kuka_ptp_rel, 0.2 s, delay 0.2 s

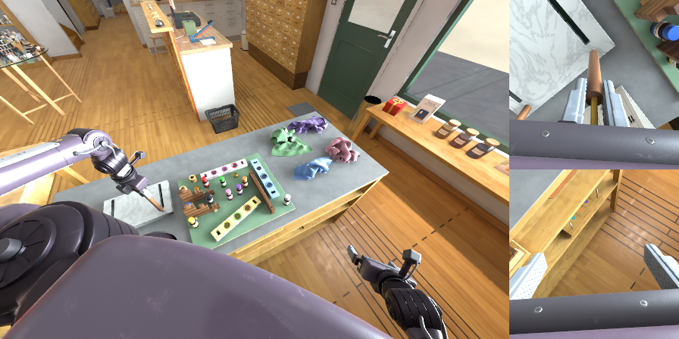R joints -45 19 7 136 -13 -49 28, 370 -259 193, 64 0 -77, 1 -100 0, 110. L joints 94 111 -115 100 -70 -5 83, 245 570 192, 0 0 -100, 7 -100 0, 17. Torso joints 889. Base. Camera 120 33 793, 56 25 -79, 41 -91 0

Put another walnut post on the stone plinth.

L: PTP_REL {A1 -0.14, A2 0.20, A3 -0.81, A4 -0.24, A5 1.47, A6 0.40, A7 -0.51}
L: GRIP(0.0)
